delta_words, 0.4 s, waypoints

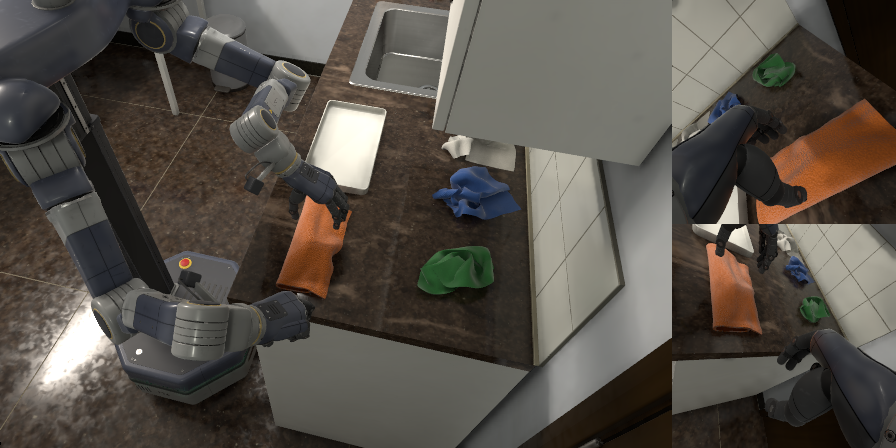R -66 759 360, 6 100 6, 76 -8 64, 47, tips 15 16 124, 24 78 125, 7 78 125, -10 40 66, -22 39 60. L -16 769 620, 3 100 -1, -97 3 22, 75, tips 14 -2 124, 21 -92 126, 4 -92 125, -12 -92 122, -27 -94 107. Base. Camera 1761, 3 79 62, 100 -3 0

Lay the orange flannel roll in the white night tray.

R left 8 near 11 ccw 2 open 3t500499500i500501500m500501500r500500500l500500500 L left 13 down 4 near 18 ccw 1 open 9t501505500i500495500m500495500r500495500l500496499 B500500500
